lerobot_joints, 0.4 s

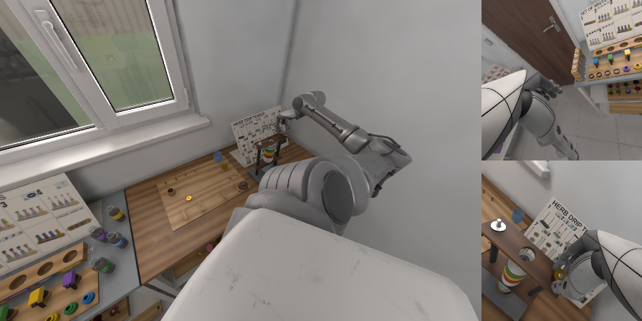R joints -49 56 56 96 80 -62 -12, 176 -835 278, 0 0 -100, 92 -39 -1, 17, tips 16 33 135, 27 65 135, 6 67 135, -11 45 63. L joints -3 56 28 134 61 -96 22, 451 510 373, 0 0 -100, -100 0 0, 104, tips 9 10 133, 25 -112 135, 6 -113 135, -11 -113 131. Torso joints 812. Base. Head -66 44. Camera 84 -76 775, 29 -66 -70, -91 -40 0
{"right_j1.pos": -48.8, "right_j2.pos": 55.7, "right_j3.pos": 56.0, "right_j4.pos": 96.3, "right_j5.pos": 80.1, "right_j6.pos": -62.5, "right_j7.pos": -12.4, "right_grip.pos": 17, "right_thumb_x.pos": 15.6, "right_thumb_y.pos": 32.6, "right_thumb_z.pos": 134.5, "right_index_x.pos": 27.3, "right_index_y.pos": 64.6, "right_index_z.pos": 135.5, "right_middle_x.pos": 5.7, "right_middle_y.pos": 67.2, "right_middle_z.pos": 135.4, "right_ring_x.pos": -10.9, "right_ring_y.pos": 44.6, "right_ring_z.pos": 62.5, "left_j1.pos": -3.0, "left_j2.pos": 55.8, "left_j3.pos": 28.2, "left_j4.pos": 134.1, "left_j5.pos": 60.6, "left_j6.pos": -96.0, "left_j7.pos": 22.0, "left_grip.pos": 100, "left_thumb_x.pos": 8.8, "left_thumb_y.pos": 10.0, "left_thumb_z.pos": 133.1, "left_index_x.pos": 24.9, "left_index_y.pos": -112.4, "left_index_z.pos": 134.9, "left_middle_x.pos": 6.5, "left_middle_y.pos": -112.6, "left_middle_z.pos": 135.3, "left_ring_x.pos": -11.3, "left_ring_y.pos": -113.3, "left_ring_z.pos": 131.3, "t1.pos": 811.9, "forward.pos": 0.0, "left.pos": 0.0, "turn_left.pos": 0.0, "pan.pos": -66.1, "tilt.pos": 44.1}

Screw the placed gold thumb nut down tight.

{"right_j1.pos": -47.3, "right_j2.pos": 52.1, "right_j3.pos": 53.1, "right_j4.pos": 103.6, "right_j5.pos": 59.6, "right_j6.pos": -63.1, "right_j7.pos": 17.2, "right_grip.pos": 0, "right_thumb_x.pos": 19.4, "right_thumb_y.pos": 63.6, "right_thumb_z.pos": 122.2, "right_index_x.pos": 23.0, "right_index_y.pos": 50.8, "right_index_z.pos": 130.2, "right_middle_x.pos": 5.6, "right_middle_y.pos": 52.8, "right_middle_z.pos": 129.3, "right_ring_x.pos": -10.9, "right_ring_y.pos": 46.3, "right_ring_z.pos": 60.7, "left_j1.pos": -3.1, "left_j2.pos": 55.8, "left_j3.pos": 28.2, "left_j4.pos": 134.2, "left_j5.pos": 60.5, "left_j6.pos": -96.0, "left_j7.pos": 22.0, "left_grip.pos": 100, "left_thumb_x.pos": 8.8, "left_thumb_y.pos": 10.0, "left_thumb_z.pos": 133.1, "left_index_x.pos": 24.9, "left_index_y.pos": -112.4, "left_index_z.pos": 134.9, "left_middle_x.pos": 6.5, "left_middle_y.pos": -112.6, "left_middle_z.pos": 135.3, "left_ring_x.pos": -11.3, "left_ring_y.pos": -113.3, "left_ring_z.pos": 131.3, "t1.pos": 812.4, "forward.pos": -0.1, "left.pos": 0.0, "turn_left.pos": 0.0, "pan.pos": -66.1, "tilt.pos": 44.1}
